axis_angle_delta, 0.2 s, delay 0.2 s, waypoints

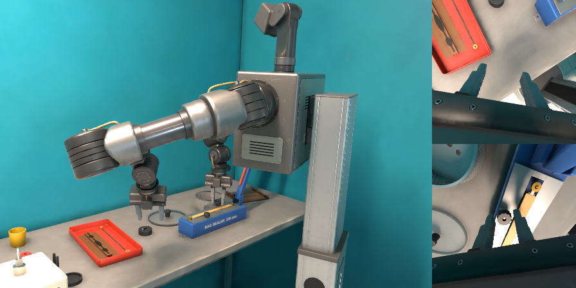R 384 -271 88, 0 0 -100, -97 -23 0, 32. L 414 177 169, 20 -39 -90, -89 -46 1, 59. Base. Camera -288 1141 656, 43 -88 -20, -89 -45 4

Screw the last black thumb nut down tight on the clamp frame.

right position: -0.1 0.0 0.0; rotation: 0.00 0.00 1.00 57.4; gripper: 3.3
left position: 0.0 0.0 0.0
base: 0.0 0.0 0.0
